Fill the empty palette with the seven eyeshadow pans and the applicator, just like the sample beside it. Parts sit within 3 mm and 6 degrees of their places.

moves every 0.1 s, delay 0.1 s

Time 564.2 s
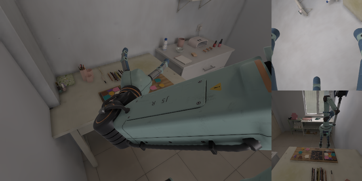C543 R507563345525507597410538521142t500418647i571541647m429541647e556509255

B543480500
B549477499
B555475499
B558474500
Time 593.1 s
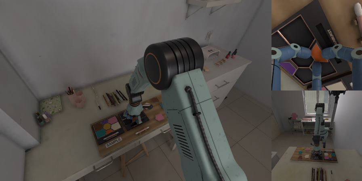C543 R499669363500600500449500414022t500480633i516509632m484509632e520539312

Rt500501499i499499499m501499499
R500500500t500499500i501501500m499501500
Rt500496500i503502500m497502500
hold
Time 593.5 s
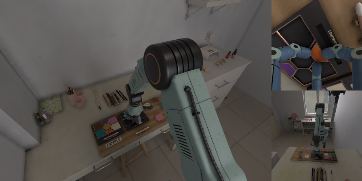C543 R499669363500600500449500414023t500479632i516509632m483510632e520540312

Rt500498500i504502500m497502500
hold
hold
hold
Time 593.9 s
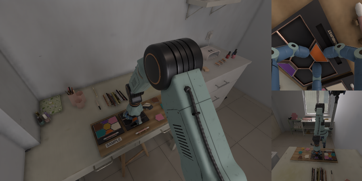C543 R499669363500600500449500414031t500477632i520512632m480512632e520540312

hold
R500495500
R501490500500501500500t500495500i505503500m495503500
R504485502500504500500t500489504i510506505m489506505
R509483505500508500500t500489505
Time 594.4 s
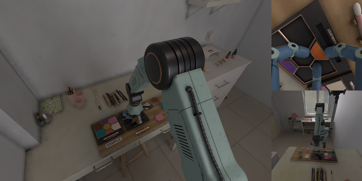C543 R499667363500600500448500415036t500474633i523513632m478513633e521537310

R520482511500516500500t500493503
R532482516499526500500t500497501
R541485522500534500500i501501500
R546490525500539500500
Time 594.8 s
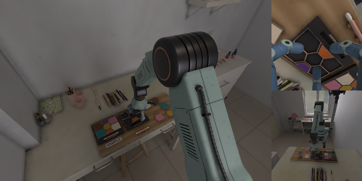C543 R510659368500600500425500434054t500465637i530517637m469518637e528535310

R548496525500541500500
R548502525500541499500
R549506526500541499500
R547508525500539500500
